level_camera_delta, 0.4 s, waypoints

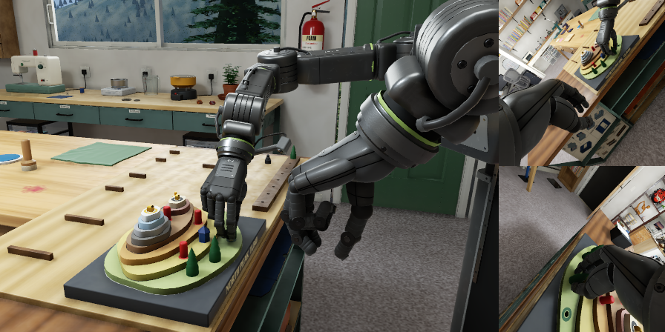R -29 302 618, -3 100 1, -28 0 -96, 12, tips 12 26 104, 20 52 106, 5 49 106, -9 34 51, -18 34 46. L 75 183 346, 0 100 0, 86 0 -51, 15, tips 13 -25 105, 20 -54 105, 6 -53 106, -8 -34 56, -18 -33 50. Base. Camera 366, 0 30 96, 100 -1 0

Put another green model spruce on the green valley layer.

R499504500500500500488t499502499i500498500m500498499r500500500l500500500 L500500500500500500499t500500500i500501500m500500500r500500500l500500500 B500500500
